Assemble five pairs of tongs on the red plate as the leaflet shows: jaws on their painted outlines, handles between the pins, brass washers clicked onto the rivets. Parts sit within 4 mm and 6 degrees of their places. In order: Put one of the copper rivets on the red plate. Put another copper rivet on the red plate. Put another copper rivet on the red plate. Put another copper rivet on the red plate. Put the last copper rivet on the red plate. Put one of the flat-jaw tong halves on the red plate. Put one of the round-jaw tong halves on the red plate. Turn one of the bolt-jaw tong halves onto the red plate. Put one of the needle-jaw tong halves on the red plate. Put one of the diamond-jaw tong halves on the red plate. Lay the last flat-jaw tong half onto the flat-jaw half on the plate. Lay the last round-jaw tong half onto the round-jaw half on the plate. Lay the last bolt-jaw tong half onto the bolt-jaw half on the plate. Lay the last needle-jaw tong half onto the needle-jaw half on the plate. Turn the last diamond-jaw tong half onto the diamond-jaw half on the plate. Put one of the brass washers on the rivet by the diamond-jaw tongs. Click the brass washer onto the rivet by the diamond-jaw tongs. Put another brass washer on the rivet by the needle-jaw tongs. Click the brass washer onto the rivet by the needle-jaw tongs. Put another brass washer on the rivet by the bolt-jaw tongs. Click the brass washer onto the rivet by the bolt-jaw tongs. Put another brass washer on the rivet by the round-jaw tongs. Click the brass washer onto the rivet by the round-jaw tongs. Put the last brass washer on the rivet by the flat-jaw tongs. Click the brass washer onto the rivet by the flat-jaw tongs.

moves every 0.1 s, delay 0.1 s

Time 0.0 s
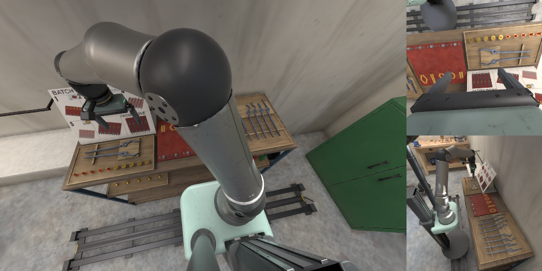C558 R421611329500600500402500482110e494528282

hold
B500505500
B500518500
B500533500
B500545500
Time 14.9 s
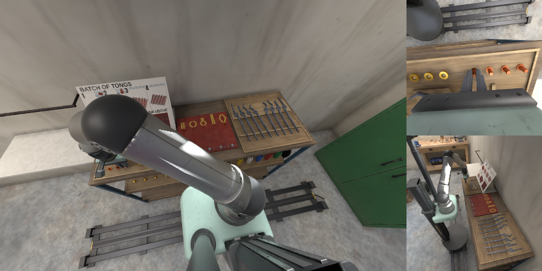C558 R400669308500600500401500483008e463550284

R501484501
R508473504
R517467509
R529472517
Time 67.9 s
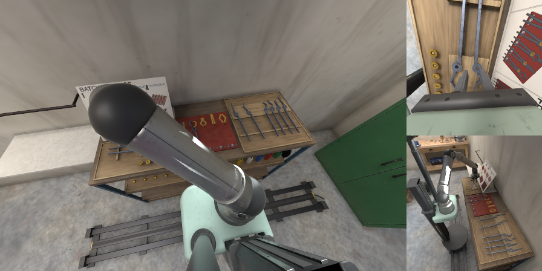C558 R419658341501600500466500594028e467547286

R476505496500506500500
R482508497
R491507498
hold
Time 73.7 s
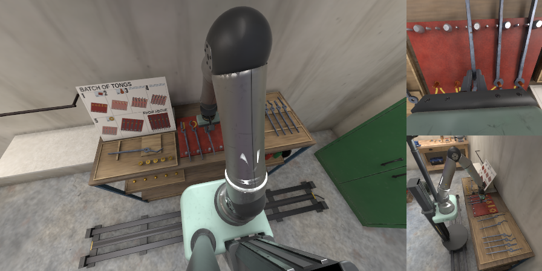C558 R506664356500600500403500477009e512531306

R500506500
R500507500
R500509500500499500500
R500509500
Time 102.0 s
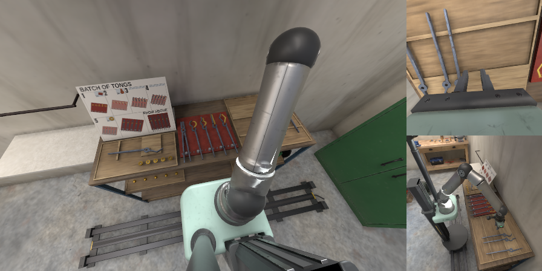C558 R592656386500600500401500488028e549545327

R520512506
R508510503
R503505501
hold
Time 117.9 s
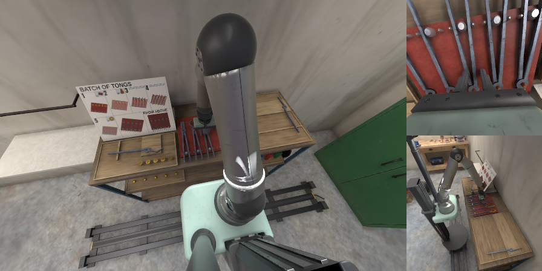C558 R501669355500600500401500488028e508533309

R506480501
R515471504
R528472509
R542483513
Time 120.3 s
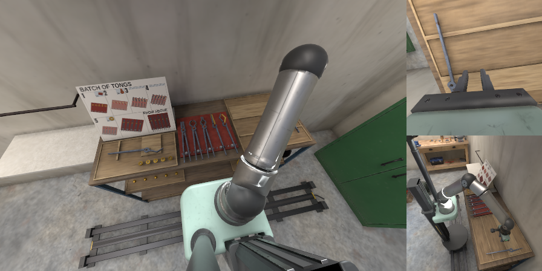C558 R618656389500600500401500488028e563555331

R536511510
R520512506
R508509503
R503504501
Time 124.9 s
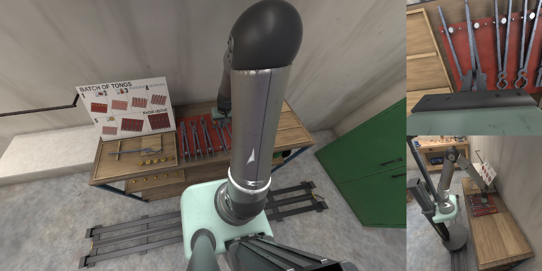C558 R522658360500600500401500488009e521528304

R489512496e490505507
R497507499e494503504
hold
hold
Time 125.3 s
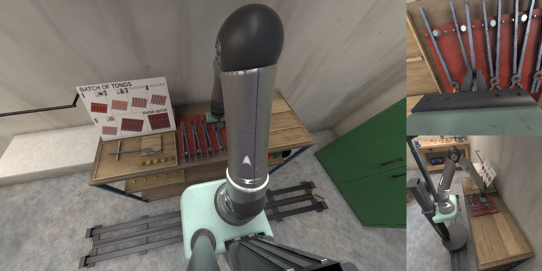C558 R517662358500600500401500488009e516530306

hold
R500505499
R500510499
R500510500
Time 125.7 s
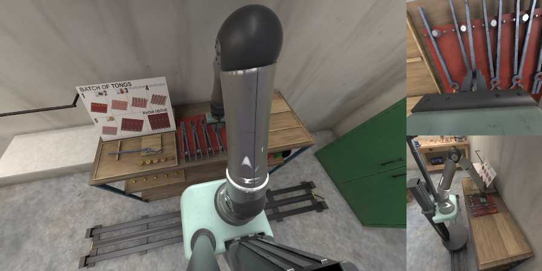C558 R517664358500600500401500488009e516530307

R500507500
R500506500
R500506500
R500505500
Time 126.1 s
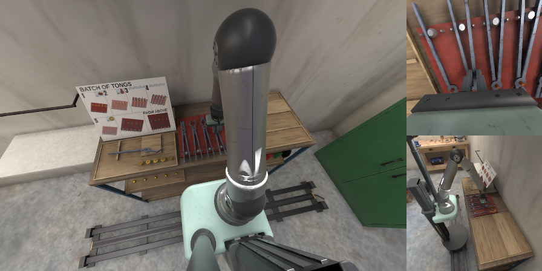C558 R517668358500600500401500488009e516532310

R500503500
R500502500
hold
hold
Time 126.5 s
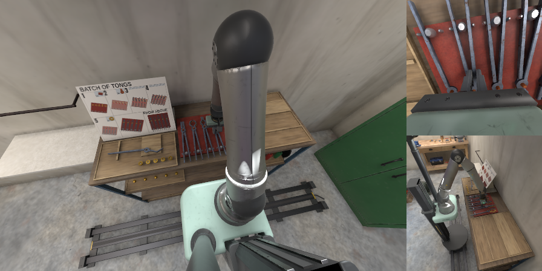C558 R517669358500600500401500488009e515533311

hold
R500500500500500500519
hold
hold
hold
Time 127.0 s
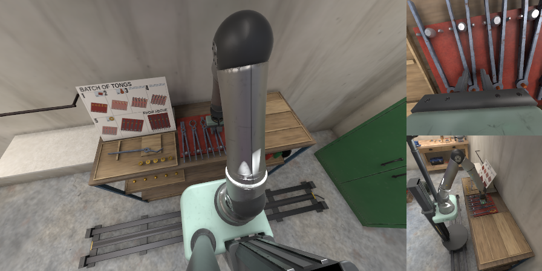C558 R517669358500600500401500488028e515533312

R500496500
R500490500
R494481499
R483473495
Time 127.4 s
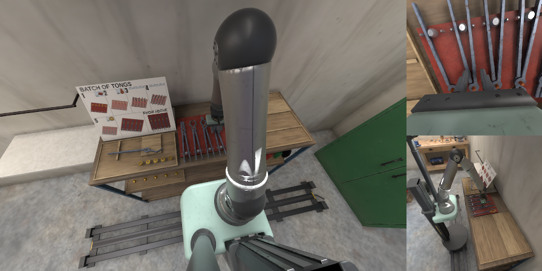C558 R517666358500600500401500488028e516532310

R477474493500503500500
R478485494500510500500
R476494494500516500500
R470498492500517500500
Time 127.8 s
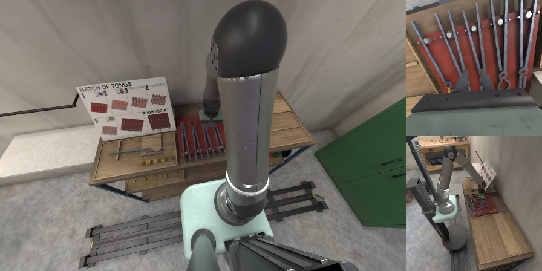C558 R507657356500600500400500498028e514528300

R465499490500518500500
R461500489500518500500
R458501488500518500500
R457501488500518500500
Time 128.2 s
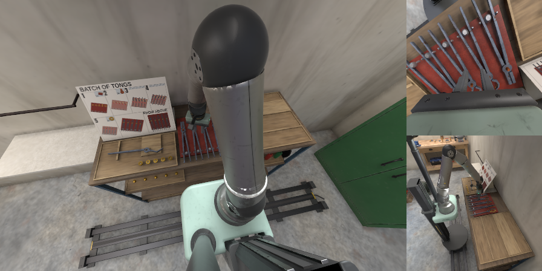C558 R491657351500600500403500526028e508528296

R457500489500518500500
R457499488500518501500
R457500488500518501500
R458500488500518500500
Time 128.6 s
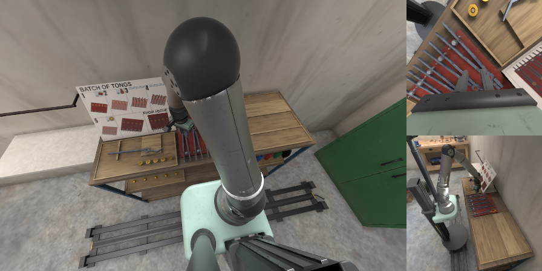C558 R472657346500600500414500552028e499530293

R457500488500518500500
R457500488500518500500
R457500488500518501500
R457500489500518501500
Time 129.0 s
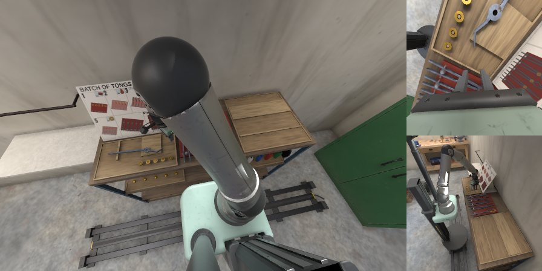C558 R453657341501600500432501573028e489533289

R458500489500519500500
R457500488500518500500e474513486
R458500488500518500500
R460501489500518500500
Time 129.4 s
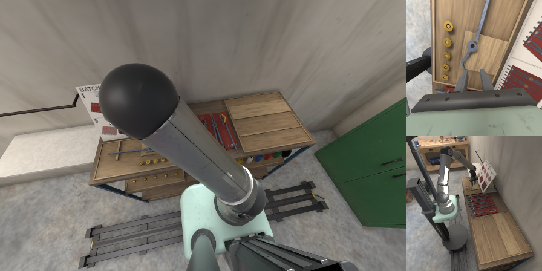C558 R431657335501600500459501591028e475539282

R467501491501518501500
R475501493501518501500
R477502494500515500500
R472505493500510500500
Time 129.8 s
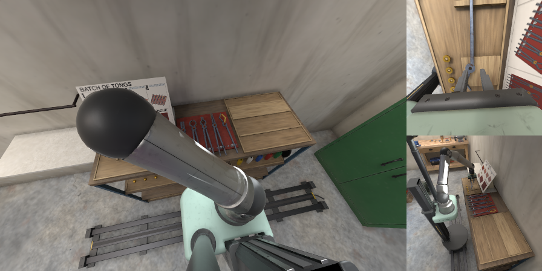C558 R420657332500600500481500598028e469543279

R474508492500505500500
R482510495
R491508498
R497504499
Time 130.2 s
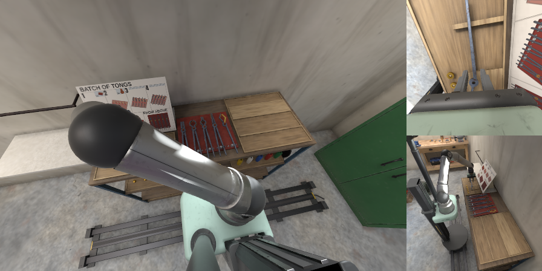C558 R410661329501600500488500599028e462550278

hold
hold
R500506501
R500512500
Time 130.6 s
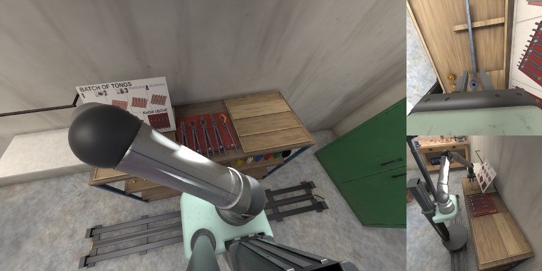C558 R410662329500600500488500599028e462550278

R500514500
R501512500
R500509500
R500505500
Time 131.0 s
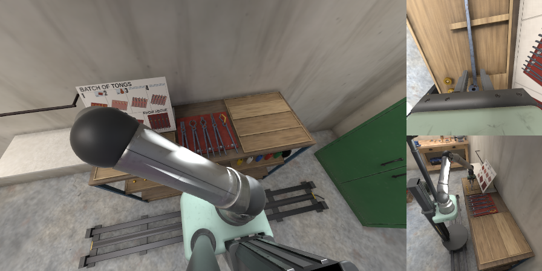C558 R410668329500600500488500599028e460553279

R500502500
hold
R500500500500500500472
hold
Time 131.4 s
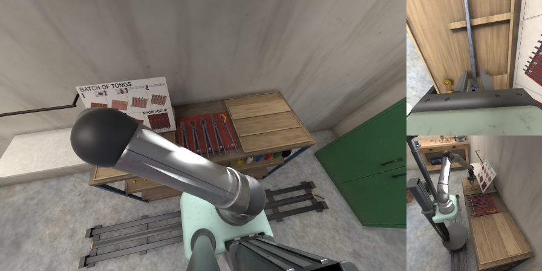C558 R410668329500600500488500599028e460553279

hold
hold
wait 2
R500493500
R502485500
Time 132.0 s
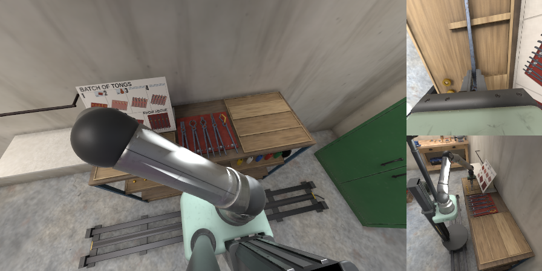C558 R410668329500600500488500599009e460553279

R512475501
R522470502500499500500
R527478503500493500500
R527490503500486500500
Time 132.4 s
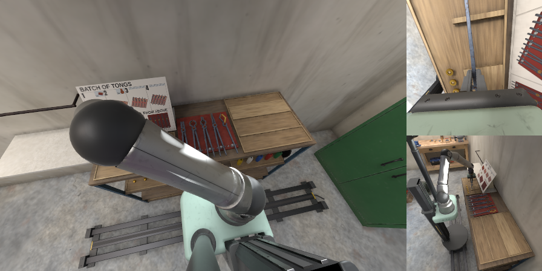C558 R415659330500600500487500599009e466546277

R534496504500482500500
R543497504500482500500
R549499505500482500500
R550500505499482499500
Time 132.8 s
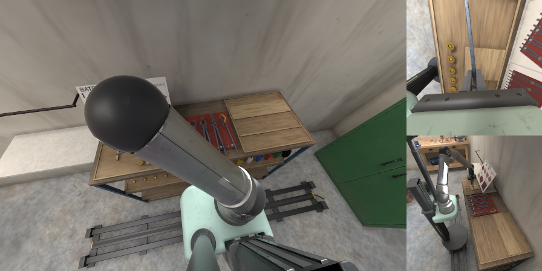C558 R431656331499600500463499593009e476538280

R550499506499483499500
R550499508500483500500
R550499508500482500500
R549500509500482499500
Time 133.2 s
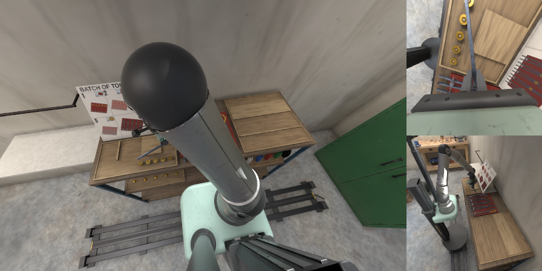C558 R453656334499600500439500579009e489531284

R549500511500483499500
R549499512500483500500
R548499514500482500500
R548500515500482499500
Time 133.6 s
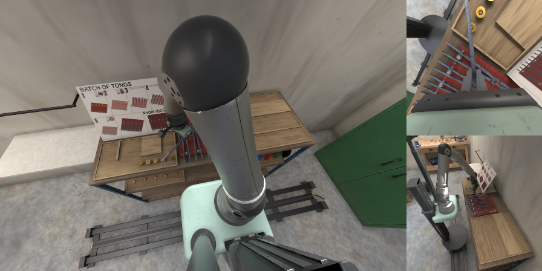C558 R475656339500600500420500560009e501527287

R548500517500482499500
R548499518500482500500
R547499519500482500500
R546500520500482500500
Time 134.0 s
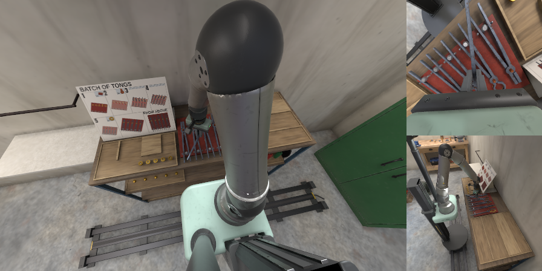C558 R497656346500600500406500535009e510526292

R546500520500482499500
R545500519500483499500
R538500516500483500500
R530502514500483500500
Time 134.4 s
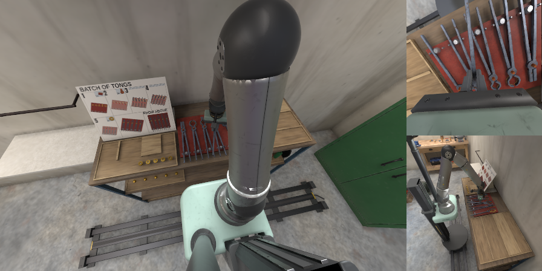C558 R517656354500600500400500508009e517526298

R528507513500487499500
R528511513500493499500e504508519
R520513508500497500500e502508518
R509512504e501507513
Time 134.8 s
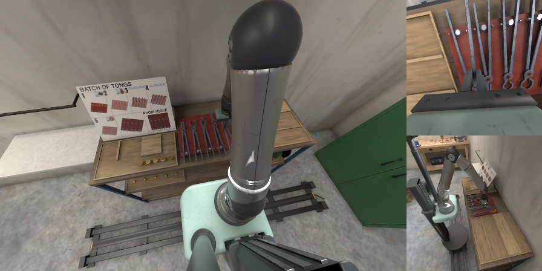C558 R530659360500600500401500489009e521529305

R503507501
hold
R500500500
hold
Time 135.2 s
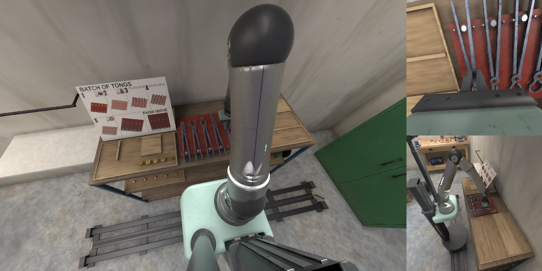C558 R533662361500600500401500488009e521531309

hold
hold
R500505499
R499510499
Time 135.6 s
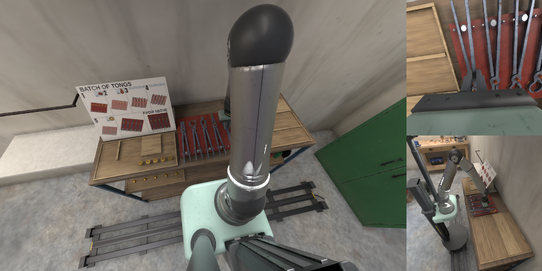C558 R533662361500600500401500488009e521531309

R499510500
R500507500
R500505500
R500505500
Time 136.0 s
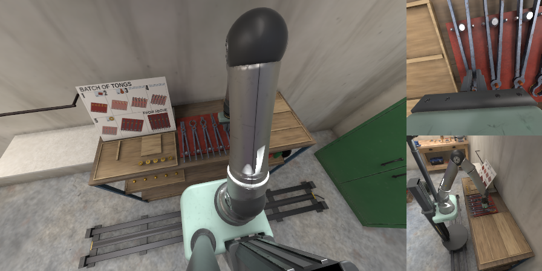C558 R533667361500600500401500488009e521533312

R500505500
R500503500
R500502500
hold
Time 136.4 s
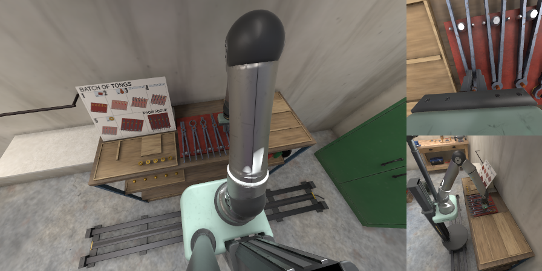C558 R533669361500600500401500488009e521534314

hold
hold
R500500500500500500519
hold
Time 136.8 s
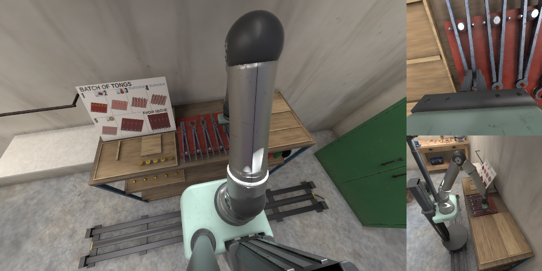C558 R533669361500600500401500488009e521534314

hold
hold
R500496500
R500490500
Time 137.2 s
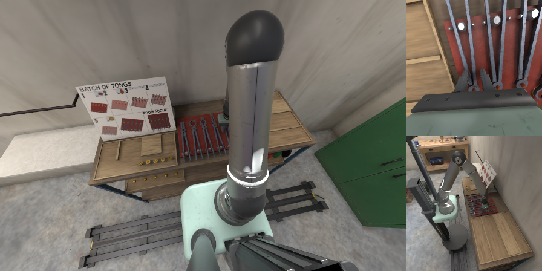C558 R533669361500600500401500488028e521534314

R494482496
R484474491
R473476484500499500500
R462486478
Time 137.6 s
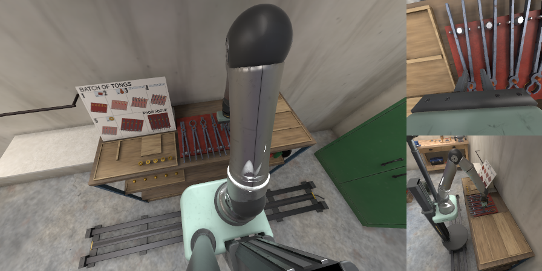C558 R529661359500600500401500488028e520530306

R456495476500499500500
R454499474
R454500473500499500500
R454500474
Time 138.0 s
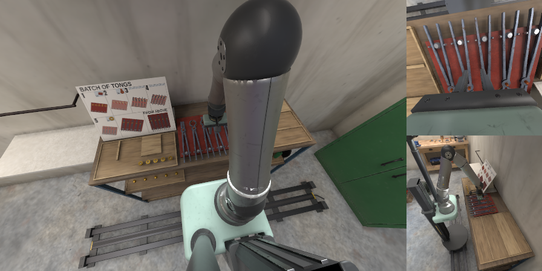C558 R508658348500600500401500486028e514525294

R453500474499499500500
R454500474
R454500474500499501500
R454500474500498501500
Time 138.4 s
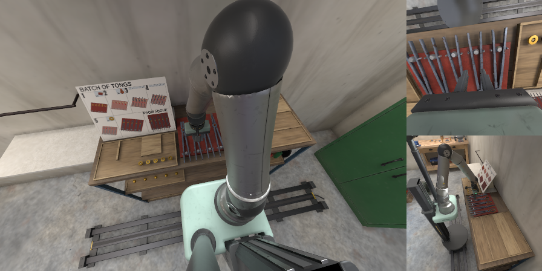C558 R490658337501600500401501485028e510525289

R454500474
R454500474500499500500
R456503475
R460509477
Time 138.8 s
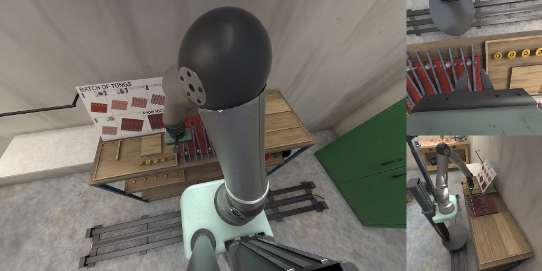C558 R470658326500600500401501483028e503526285

R469512483500499501500e476508498
R483513491e481507500
R493510497
hold
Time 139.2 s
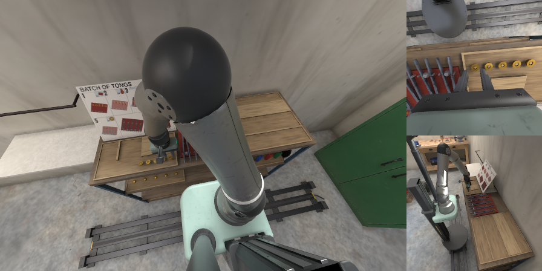C558 R456663319500600500402500482028e494529284

R500501500
hold
hold
R501505500
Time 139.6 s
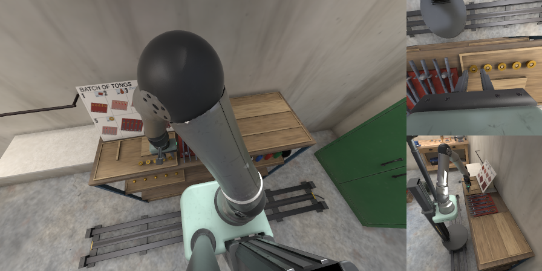C558 R456664318500600500402500482028e493530284

R502511500
R501513500
R500511500
R500508500
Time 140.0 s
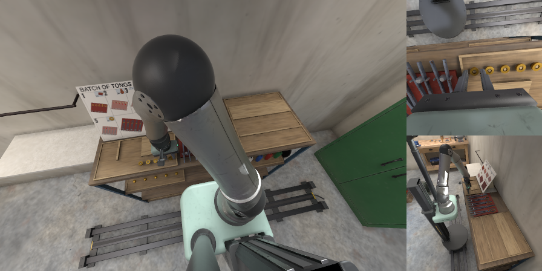C558 R456668318500600500402500482028e490531286

R500504500
hold
hold
R500500500500500500472
hold
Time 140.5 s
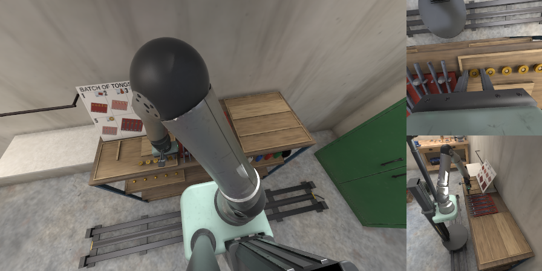C558 R456670318500600500402500482027e489532288

hold
hold
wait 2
R500493500
R502484502
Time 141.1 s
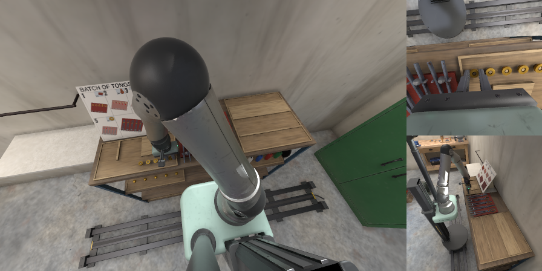C558 R456670318500600500402500482021e489532287

R511476509
R523474517
R534482525
R541492530
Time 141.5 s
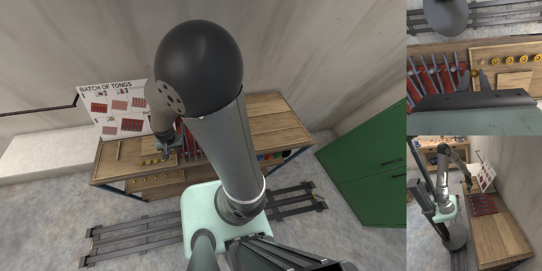C558 R463660324499600500402499482021e498528285

R544498533
R545499533
R545500533
R545500533
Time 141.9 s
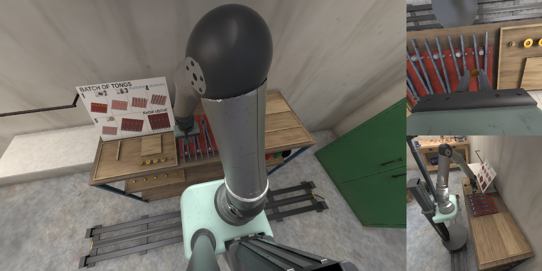C558 R483658338499600500402499482021e506526290

R544500533
R544500533
R544501532
R544500533
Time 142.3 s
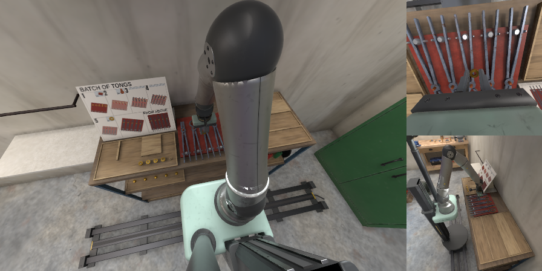C558 R503658352500600500402500482021e512527297

R545500533
R544501532
R542503531
R538505528
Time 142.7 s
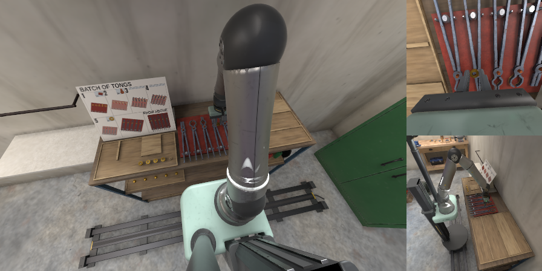C558 R523659367500600500402500482021e518530307

R526508520e504511519
R514509511
R505505504
R502501501500500500500
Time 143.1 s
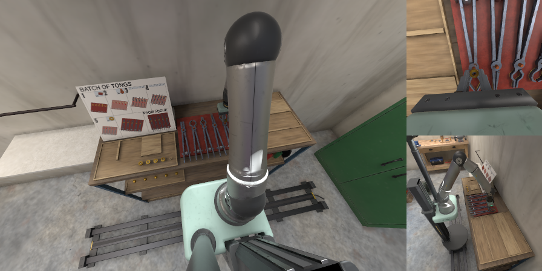C558 R533662374500600500402500482021e521535316

hold
hold
hold
R499506499
R499512500
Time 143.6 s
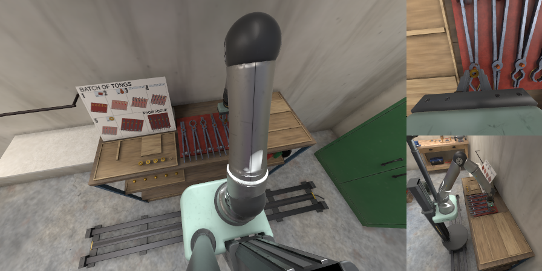C558 R533662374500600500402500482021e521535316

R499512500
R500509500
R500507500
R500506500
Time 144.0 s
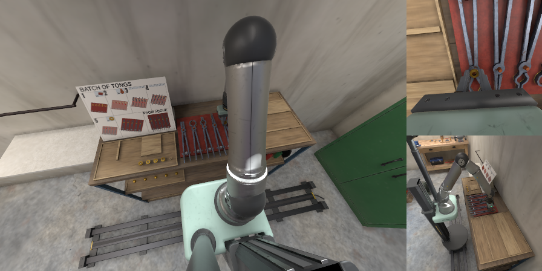C558 R533667374500600500402500482021e521537319

R500504500
R500502500
R500501500
hold
